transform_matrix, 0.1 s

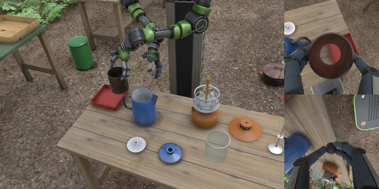R 322 -82 105, 37 21 -91, -91 29 -30, 18, tips 0 -20 144, 12 14 146, -12 15 146. L 485 -242 212, 44 -24 -87, -47 -88 0, 97, tips 0 57 146, 12 -57 147, -12 -57 147. Base. Camera 1415 343 1002, -67 -33 -66, -35 93 -11
right matrix: -0.200 -0.908 0.367 0.322 -0.934 0.290 0.208 -0.082 -0.296 -0.301 -0.907 0.105; gripper: 0.018; thumb: 0.000 -0.020 0.144; index: 0.012 0.014 0.146; middle: -0.012 0.015 0.146
left matrix: 0.766 -0.470 0.439 0.485 -0.406 -0.883 -0.237 -0.242 0.499 0.003 -0.867 0.212; gripper: 0.097; thumb: 0.000 0.057 0.146; index: 0.012 -0.057 0.147; middle: -0.012 -0.057 0.147
base: 0.000 0.000 0.000

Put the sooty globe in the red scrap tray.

right matrix: -0.200 -0.908 0.367 0.322 -0.934 0.290 0.208 -0.083 -0.295 -0.302 -0.907 0.105; gripper: 0.003; thumb: 0.000 -0.005 0.139; index: 0.012 0.005 0.143; middle: -0.012 -0.002 0.138
left matrix: 0.766 -0.470 0.439 0.486 -0.406 -0.882 -0.237 -0.271 0.499 0.003 -0.867 0.200; gripper: 0.082; thumb: 0.000 0.043 0.147; index: 0.012 -0.044 0.148; middle: -0.012 -0.045 0.148
